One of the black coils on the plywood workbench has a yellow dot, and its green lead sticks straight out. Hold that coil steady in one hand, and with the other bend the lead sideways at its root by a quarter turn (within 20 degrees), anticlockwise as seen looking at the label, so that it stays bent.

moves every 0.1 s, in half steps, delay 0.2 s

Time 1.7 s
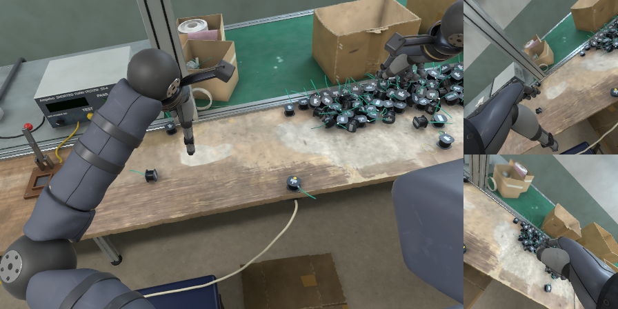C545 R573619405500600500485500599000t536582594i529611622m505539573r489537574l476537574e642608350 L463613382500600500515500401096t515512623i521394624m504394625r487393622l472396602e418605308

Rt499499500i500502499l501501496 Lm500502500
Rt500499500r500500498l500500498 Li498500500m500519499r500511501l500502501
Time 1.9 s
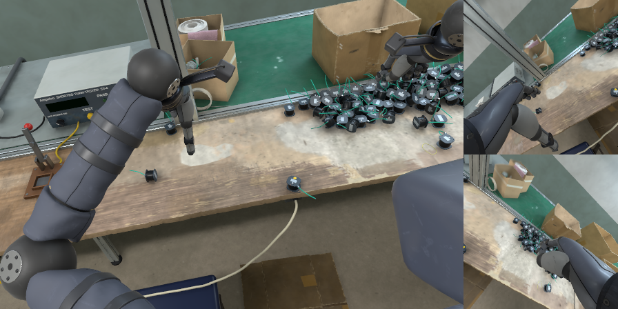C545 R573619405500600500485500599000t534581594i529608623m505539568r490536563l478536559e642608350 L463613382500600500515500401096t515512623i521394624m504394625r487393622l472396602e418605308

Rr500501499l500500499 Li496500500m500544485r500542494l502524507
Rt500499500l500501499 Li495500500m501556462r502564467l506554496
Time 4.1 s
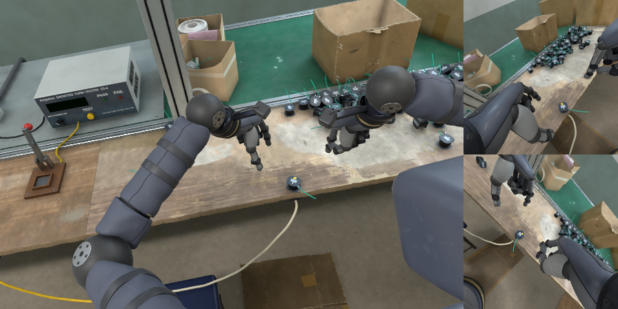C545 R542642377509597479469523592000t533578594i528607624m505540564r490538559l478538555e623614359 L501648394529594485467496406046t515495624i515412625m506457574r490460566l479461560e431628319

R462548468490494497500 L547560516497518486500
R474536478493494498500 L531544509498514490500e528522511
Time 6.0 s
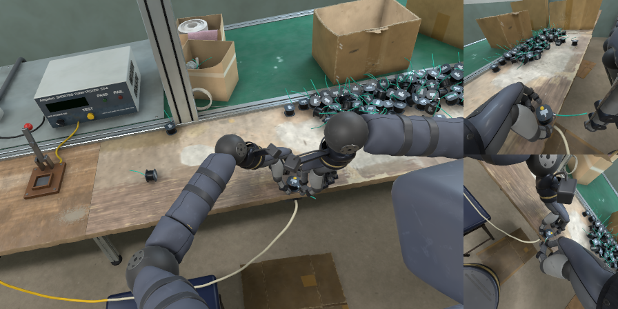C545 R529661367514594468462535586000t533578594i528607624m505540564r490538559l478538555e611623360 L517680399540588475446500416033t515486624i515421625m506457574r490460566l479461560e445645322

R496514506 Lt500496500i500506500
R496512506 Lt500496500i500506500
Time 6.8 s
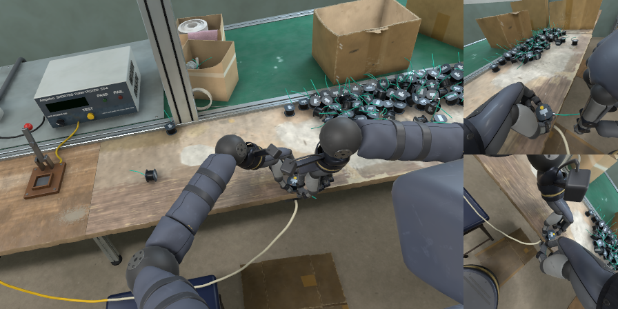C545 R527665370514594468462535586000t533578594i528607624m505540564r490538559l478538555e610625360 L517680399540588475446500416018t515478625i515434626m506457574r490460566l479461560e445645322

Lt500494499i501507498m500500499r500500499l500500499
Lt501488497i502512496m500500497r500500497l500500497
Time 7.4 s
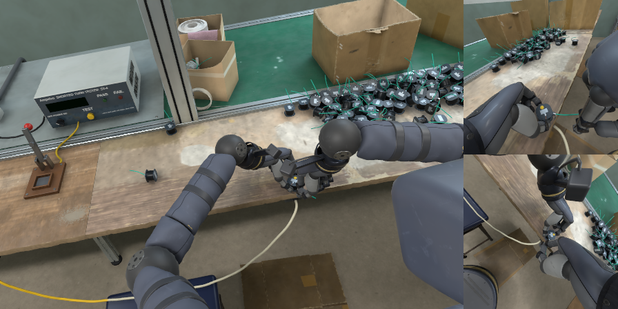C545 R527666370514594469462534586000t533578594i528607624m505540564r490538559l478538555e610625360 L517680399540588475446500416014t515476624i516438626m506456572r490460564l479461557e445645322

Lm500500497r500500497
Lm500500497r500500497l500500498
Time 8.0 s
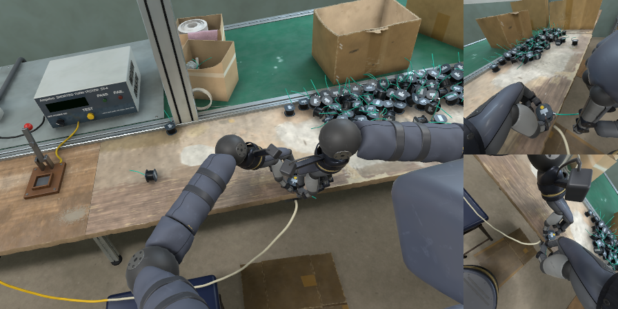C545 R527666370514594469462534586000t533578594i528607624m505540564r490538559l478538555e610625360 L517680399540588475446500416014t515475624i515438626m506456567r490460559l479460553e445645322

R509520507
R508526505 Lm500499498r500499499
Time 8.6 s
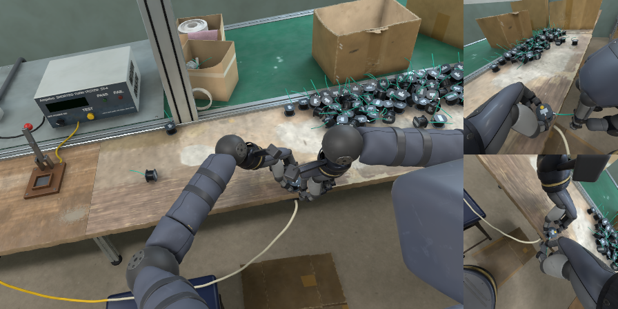C545 R530672372514594469462534586000t533578594i528607624m505540564r490538559l478538555e612628359 L517680399540588475446501416014t515475624i515438626m507455563r490458556l478459551e445645322

R527500513
R525500516498500501500
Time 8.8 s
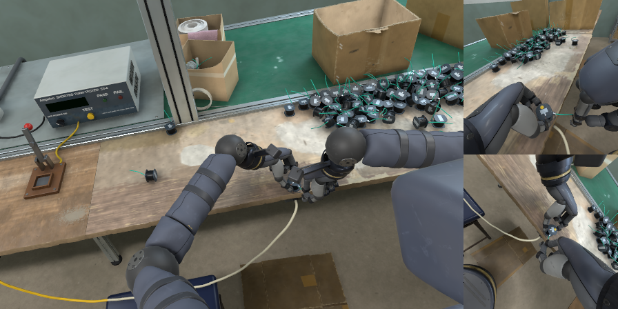C545 R532673372514594469462534586000t533578594i528607624m505540564r490538559l478538555e614629359 L517680399540588475446501416014t515475624i515438626m507455563r490458556l478458551e445645322

R521500520
R516498524
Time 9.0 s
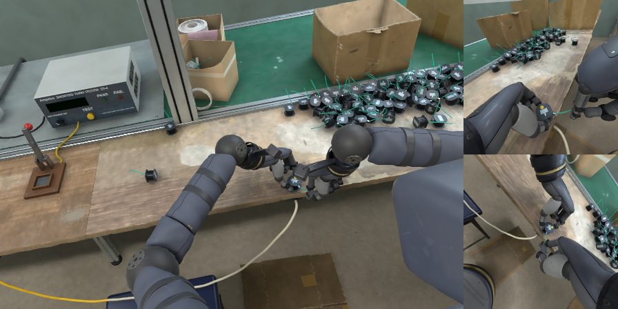C545 R535673374514594469462534586000t533578594i528607624m505540564r490538559l478538555e617629358 L517680399540588475446501416014t515475624i515438626m507455563r490457556l478458551e445645322

R513498527e511490500
R509500529e509488501
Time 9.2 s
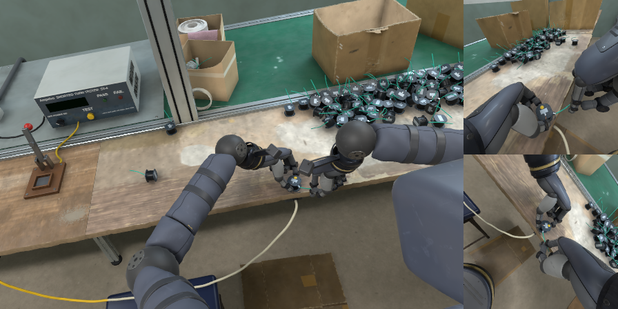C545 R537673376514594468462535586000t533578594i528607624m505540564r490538559l478538555e619628357 L517680399540588475446500416014t515475624i515438626m507455563r490457556l478458551e445645322

R504500526e501492502
R498500522e494498502
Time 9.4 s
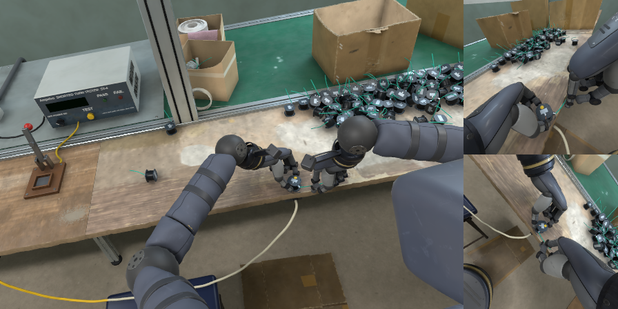C545 R538673379514594468462534586000t533578594i528607624m505540564r490538559l478538555e620628357 L517680399540588475446501416014t515475624i515438626m507455563r490457556l478458551e445645322

R497500514
R497500510
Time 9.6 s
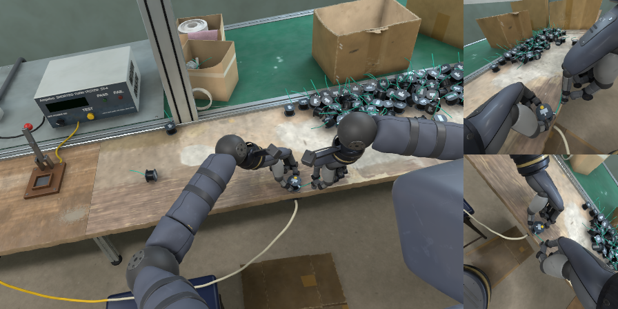C545 R538673382514594468462535586000t533578594i528607624m505540564r490538559l478538555e620627358 L517680399540588475446501416014t515475624i515438626m507455563r490457556l478458551e445645322

hold
R500498500
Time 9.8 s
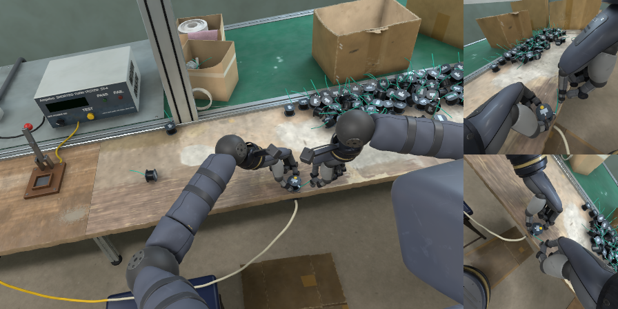C545 R538673383514594468462535586000t533578594i528607624m505540564r490538559l478538555e619627358 L517680399540588475446500416014t515475624i515438626m507455563r490457556l478458551e445645322

R504490494
R512478491
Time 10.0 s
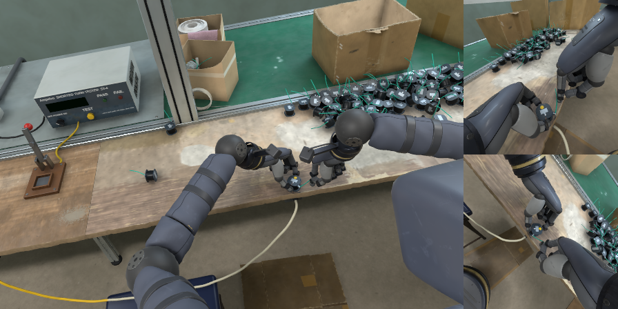C545 R538673384514594468462535586000t533578594i528607624m505540564r490538559l478538555e619627358 L517680399540588475446500416014t515475624i515438626m507455563r490457556l478458551e445645322

R524464491
R532456494
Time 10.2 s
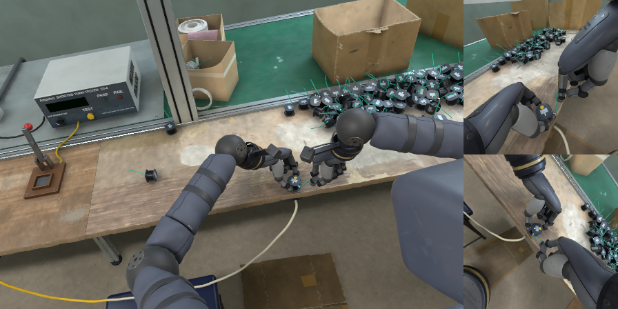C545 R538672383514594468462535586000t533578594i528607624m505540564r490538559l478538555e619626358 L517680399540588475446501416014t515475624i515438626m507455563r490457556l478458551e445645322

R531460497
R523470498
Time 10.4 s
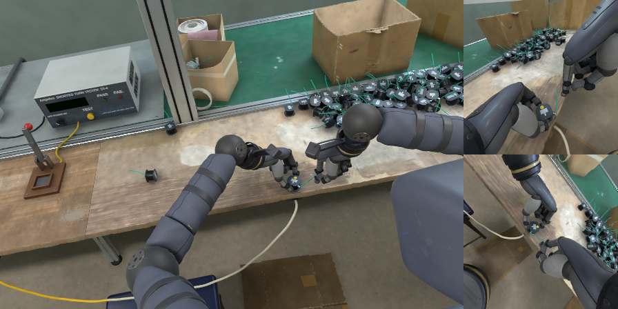C545 R541667382514594469462534586000t533578594i528607624m505540564r490538559l478538555e621625358 L517680399540588475446501416014t515475624i515438626m507455563r490457556l478458551e445645322

R513482499
R504494499500498500500
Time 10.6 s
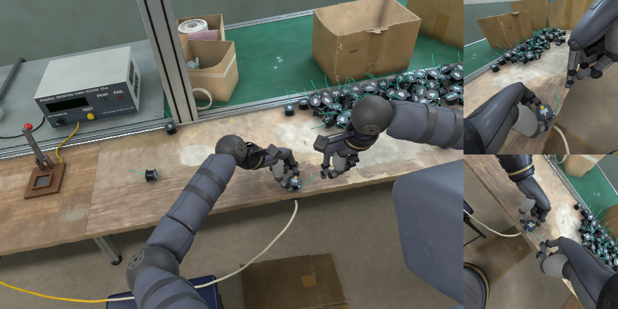C545 R544664382514594469462534586000t533578594i528607624m505540564r490538559l478538555e624623357 L517680399540588475446501416014t515475624i515438626m507455563r490457556l478458551e445645322

hold
R500500500
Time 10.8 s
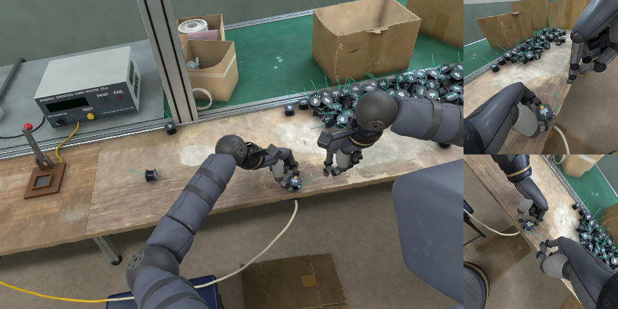C545 R545662382514594469462534586000t533578594i528607624m505540564r490538559l478538555e626622357 L517680399540588475446500416014t515475624i515438626m507455563r490457556l478458551e445645322

Lt501488498i502511497
R504496499 L500498500t500496499i500504499
R505490496 Lt500501500i500499500
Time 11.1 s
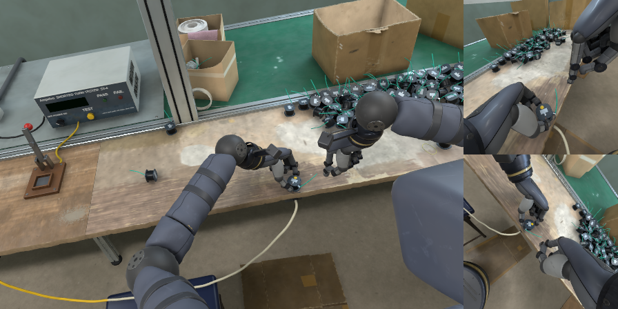C545 R545662382514594469461534586000t533578594i528607624m505540564r490538559l478538555e626622357 L517680399540588475446500416014t515475624i515438626m507455563r490457556l478458551e445645322

R509482495 L500498500t500502500i500498500
R514478492 Lt500503500i500497500
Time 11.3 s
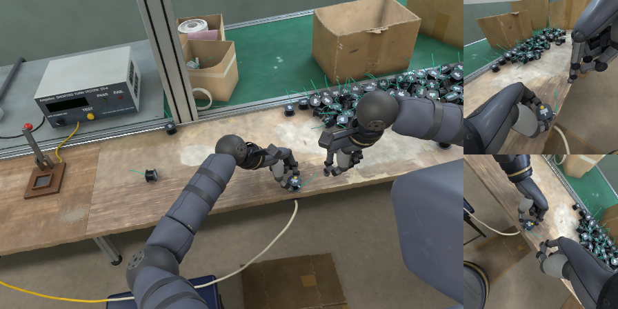C545 R546662382514594469461534586000t533578594i528607624m505540564r490538559l478538555e626622357 L517680399540588475446500416015t515476625i515437626m507455563r490457556l478458551e445645322

R518472491 L500496500t500504500i500496500
R518470491 L500496500t500511500i500486500m500501505r500502504l501502503
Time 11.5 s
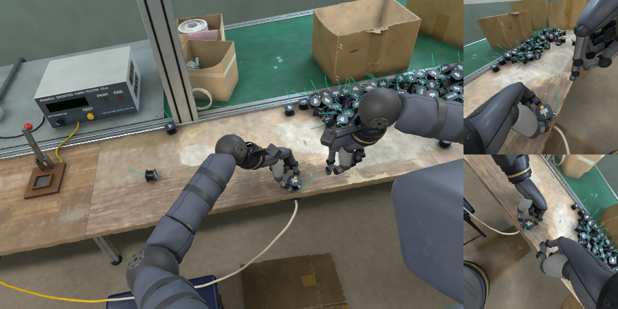C545 R547659381514594469461534586000t533578594i528607624m505540564r490538559l478538555e627621357 L517680399540588475446500416017t515477625i515435626m507455563r490457556l478458551e445645322

R517468489 L500488500t500518500i500479500m500501506r500501503l500501503
R517470489 L499480498t500519500i500478500m500500507r500502507l500501504
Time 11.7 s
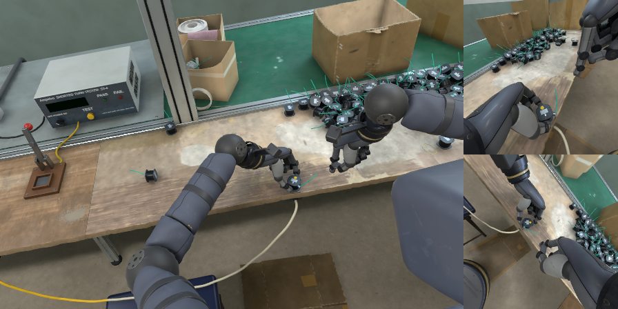C545 R549656380514594469462534586000t533578594i528607624m505540564r490538559l478538555e628620356 L517680399540588475446501416021t515480625i515433626m507455563r490457556l478458551e445645323

R518468491 L499460498t500511499m500500506r500500504l500501502
R520468490 L497444499i500493499m500500505r500500504l501502504
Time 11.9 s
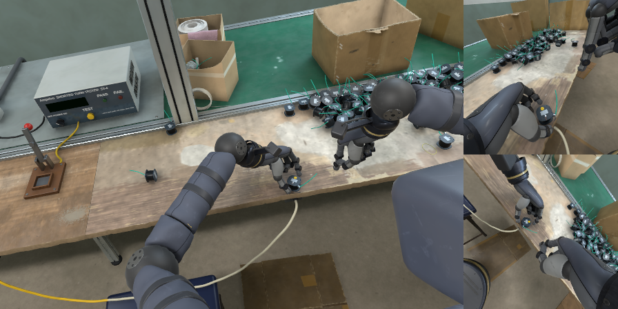C545 R551653379514594469462534586000t533578594i528607624m505540564r490538559l478538555e630618356 L517678399540588475446501416039t515491625i515419626m507456568r490458559l478459554e445645323

R520468490 L490430497r500500502
R517470489 L482428492m500500502r500500502l501501503
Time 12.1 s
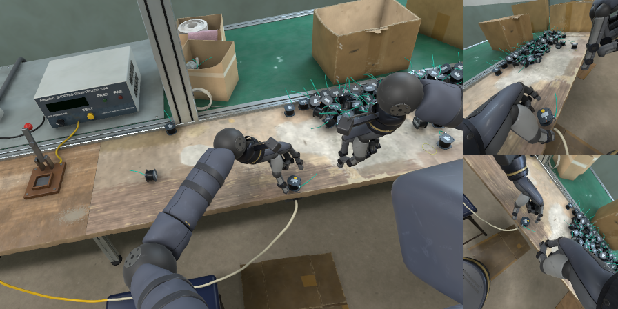C545 R553650378514594469461534586000t533578594i528607624m505540564r490538559l478538555e632617355 L517673399540588475446501416051t515498624i515409626m507456571r490459562l478460555e444644323

R513474490 L472428487r500500502
R512480493 L466436485r500500502l500500502e472466494
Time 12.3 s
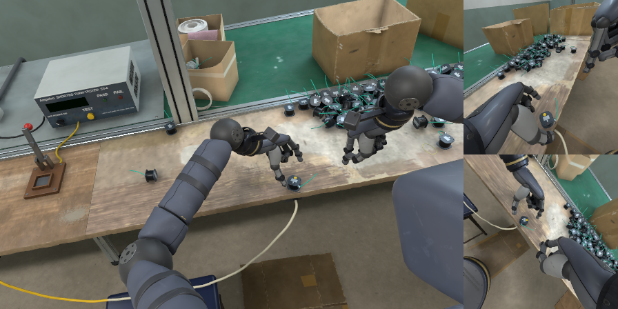C545 R554647377514594469461534586000t533578594i528607624m505540564r490538559l478538555e633615355 L516668399540588475446500416051t515498624i515408625m507456573r490459563l478461557e443641324

R509486495 L472452487r500501501
R506490498 L481470490r500501501
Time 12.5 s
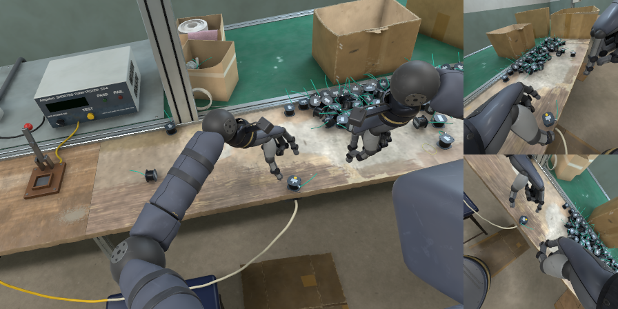C545 R556644376514594469462534586000t533578594i528607624m505540564r490538559l478538555e634614354 L513658397540588475446501416051t515498624i515408625m507456574r490459565l479461559e440638324

L492488495
hold
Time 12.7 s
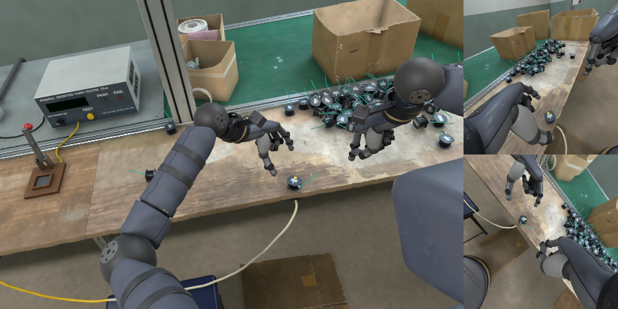C545 R557642375514594469461534586000t533578594i528607624m505540564r490538559l478538555e635613354 L510654396540588475446501416051t515498624i515408625m507456574r490459566l478461560e437634323

hold
R499500498
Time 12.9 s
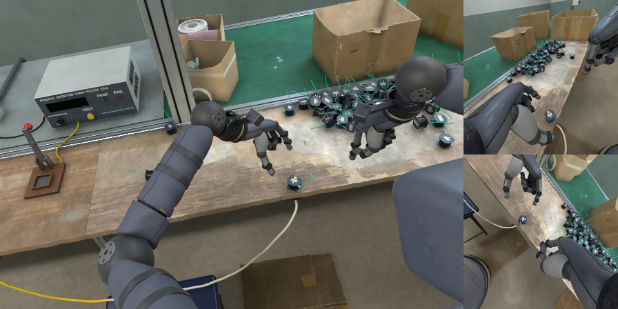C545 R557642375514594469461534586000t533578594i528607624m505540564r490538559l478538555e635613354 L509653395540588475446501416051t515498624i515408625m507456574r490460566l478461560e437634322

hold
hold
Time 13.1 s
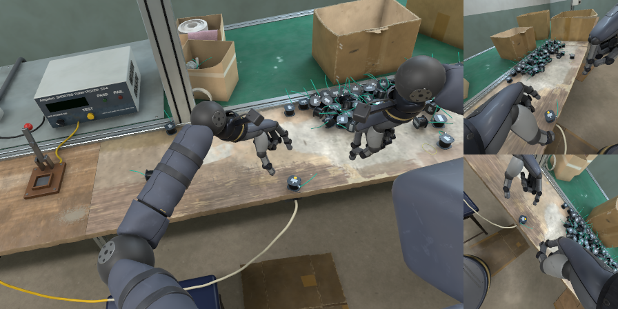C545 R557642375514594469461534586000t533578594i528607624m505540564r490538559l478538555e635613354 L509653395540588475446501416051t515498624i515408625m507456574r490460566l478461560e437634322

hold
hold
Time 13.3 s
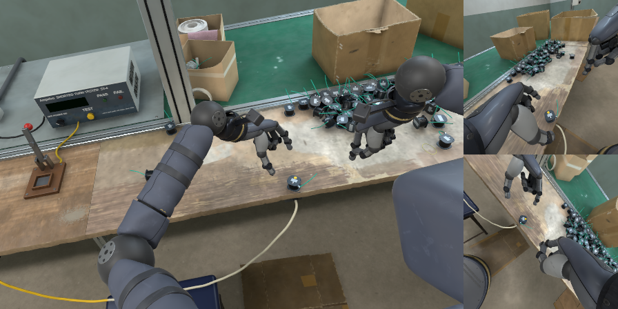C545 R557642375514594469462534586000t533578594i528607624m505540564r490538559l478538555e635613354 L509653395540588475446501416051t515498624i515408625m507456574r490460566l478461560e437634322

hold
hold
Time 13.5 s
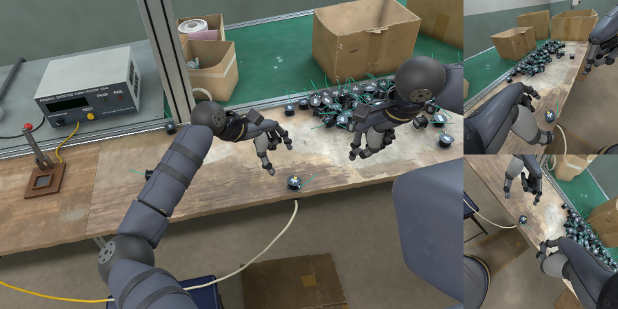C545 R557642375514594469462534586000t533578594i528607624m505540564r490538559l478538555e635613354 L509653395540588475446500416051t515498624i515408625m507456574r490460566l478461560e437634322

done
